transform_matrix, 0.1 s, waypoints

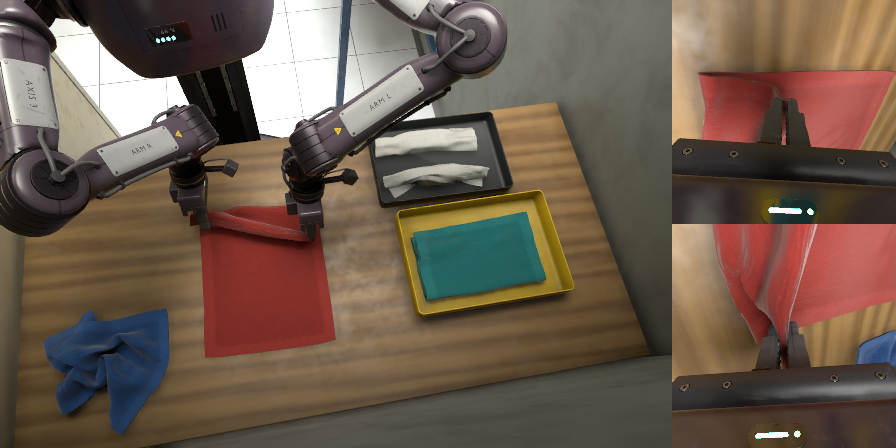R 298 -107 45, 43 -8 -90, 89 -15 44, 7. L 397 109 64, 34 -7 -94, 93 -16 34, 4. Base. Camera 701 29 1012, -30 14 -94, 32 95 3
right matrix: 0.169 0.888 0.428 0.298 0.986 -0.150 -0.078 -0.107 -0.005 0.435 -0.900 0.045; gripper: 0.007
left matrix: 0.172 0.926 0.336 0.397 0.985 -0.159 -0.067 0.109 -0.009 0.343 -0.939 0.064; gripper: 0.004
base: 0.000 0.000 0.000

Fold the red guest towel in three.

right matrix: 0.169 0.929 0.331 0.299 0.986 -0.157 -0.060 -0.111 -0.004 0.336 -0.942 0.041; gripper: 0.000
left matrix: 0.164 0.936 0.311 0.398 0.986 -0.157 -0.046 0.110 0.005 0.315 -0.949 0.059; gripper: 0.000
base: 0.000 0.001 0.000
